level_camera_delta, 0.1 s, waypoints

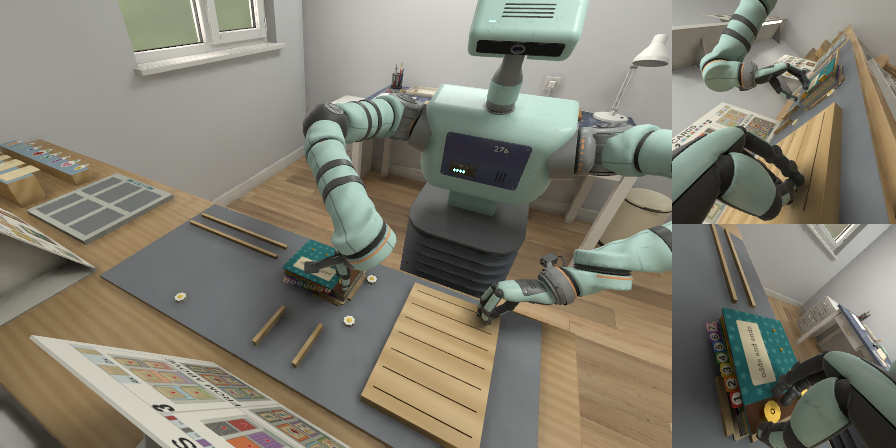R 23 463 461, 0 100 0, -9 0 100, 27, tips 13 19 105, 20 59 105, 5 59 105. L 282 487 389, -41 91 -4, 91 41 8, 0, tips 12 -39 99, 21 -40 104, 3 -35 103. Base. Camera 1345, 1 58 81, 100 -2 0

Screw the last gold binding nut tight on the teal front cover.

R501502500500425501501t500500500i500500500m500500500 L499505499500500500500t495504502i499501499m497493504 B501500500
